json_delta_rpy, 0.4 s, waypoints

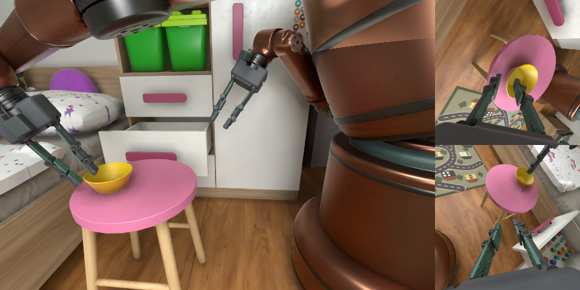R 403 300 525, 12 62 -78, 78 42 46, 34. L 478 675 447, -17 -42 -89, -36 -82 45, 34. Camera -85 708 680, 73 -58 -35, -63 -78 -2

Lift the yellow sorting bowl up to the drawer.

{"right": {"position": {"x": 0.1, "y": -0.1, "z": 0.0}}, "left": {"position": {"x": -1.9, "y": -5.5, "z": -12.4}, "rotation": {"roll": 0.2, "pitch": -0.2, "yaw": 0.0}}}
